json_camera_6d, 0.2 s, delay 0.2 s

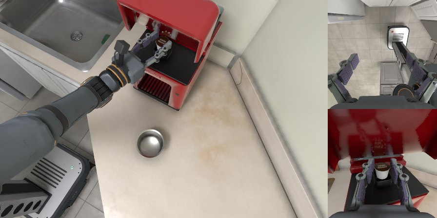R -12 -192 569, 68 -66 31, 73 66 -20, 39. L -861 -307 423, -5 35 94, 88 46 -12, 106. Camera 1688, 5 -35 -94
{"right": {"position": [-0.012, -0.192, 0.569], "rotation": [0.072, -0.368, -0.927, 0.727, 0.656, -0.204], "gripper": 0.039}, "left": {"position": [-0.861, -0.307, 0.423], "rotation": [0.476, -0.816, 0.327, 0.878, 0.462, -0.124], "gripper": 0.106}}

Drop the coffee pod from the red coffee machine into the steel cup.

{"right": {"position": [-0.034, -0.167, 0.553], "rotation": [0.076, -0.362, -0.929, 0.708, 0.676, -0.205], "gripper": 0.037}, "left": {"position": [-0.860, -0.308, 0.424], "rotation": [0.476, -0.816, 0.327, 0.878, 0.462, -0.124], "gripper": 0.106}}
